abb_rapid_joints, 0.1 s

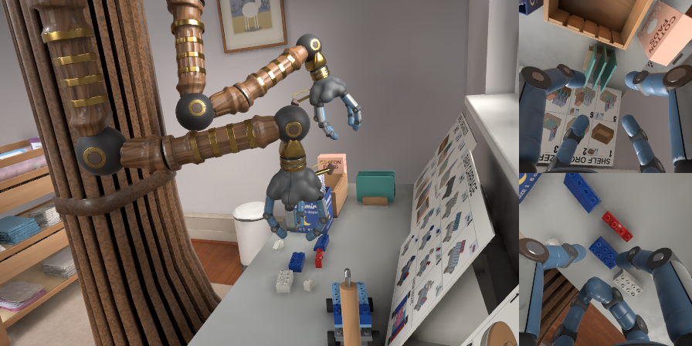R joints 1 -5 -25 103 5 -99 109, 457 -22 98, -10 11 -99, 10 -99 -12, 14, tips 0 -50 179, 33 0 179, 0 -16 140, -33 0 179. L joints 93 -23 -55 131 -12 -97 -72, 499 420 266, 28 14 -95, -88 42 -20, 80, tips 0 50 179, 50 0 179, 0 -50 179, -50 0 179. Torso joints 574. Camera 752 -835 526, -40 87 -29, 92 38 -13
T_ROB_R: MoveAbsJ [0.6,-5.5,-25.1,102.6,5.0,-98.7,108.7], vmax, fine, tool0;
T_ROB_R: g_MoveTo 13.9;
T_ROB_R: Set_thumb [0.0,-49.5,179.1];
T_ROB_R: Set_index [32.6,-0.1,179.0];
T_ROB_R: Set_middle [-0.2,-16.0,140.1];
T_ROB_R: Set_ring [-32.8,0.2,179.0];
T_ROB_L: MoveAbsJ [93.4,-23.1,-54.7,130.6,-12.2,-97.1,-71.6], vmax, fine, tool0;
T_ROB_L: g_MoveTo 79.6;
T_ROB_L: Set_thumb [0.0,49.6,178.6];
T_ROB_L: Set_index [49.7,0.0,178.7];
T_ROB_L: Set_middle [0.0,-49.6,178.9];
T_ROB_L: Set_ring [-49.7,0.0,178.9];
Set_torso [574.0];

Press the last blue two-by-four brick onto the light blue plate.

T_ROB_R: g_MoveTo 7.3;
T_ROB_R: Set_thumb [0.0,-49.4,179.0];
T_ROB_R: Set_index [32.5,-0.2,179.0];
T_ROB_R: Set_middle [-0.2,-23.4,126.6];
T_ROB_R: Set_ring [-32.6,0.2,179.0];
T_ROB_L: MoveAbsJ [93.4,-23.1,-54.7,130.6,-12.1,-97.0,-71.6], vmax, fine, tool0;
T_ROB_L: g_MoveTo 79.7;
T_ROB_L: Set_thumb [0.0,49.7,178.6];
T_ROB_L: Set_index [49.8,0.0,178.6];
T_ROB_L: Set_middle [0.0,-49.3,178.8];
T_ROB_L: Set_ring [-49.3,0.0,178.8];
